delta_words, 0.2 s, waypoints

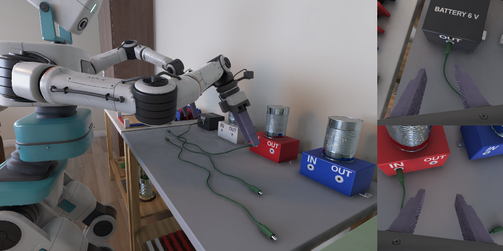R 212 210 645, 46 88 -7, 8 -12 -99, 56. L 14 210 1045, 29 90 34, 76 0 -65, 51. Base. Camera 295, 1 25 97, 100 -2 0

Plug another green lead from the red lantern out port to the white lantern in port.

R left 10 near 60 tipaway 2 cw 17 L left 40 near 20 ccw 17 open 5 B500500500
